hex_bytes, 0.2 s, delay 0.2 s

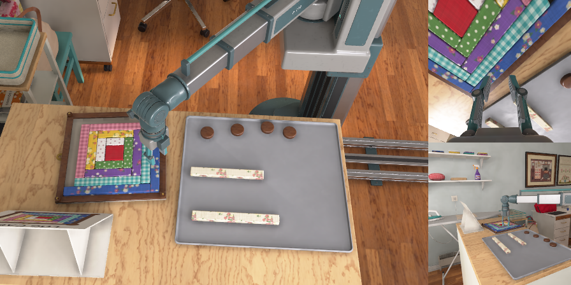R -137 1159 692, -1 100 0, 67 0 74, 37. Camera 1220, 2 84 54, 100 -3 0

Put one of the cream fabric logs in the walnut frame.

5E48C28197FF80162B9E3
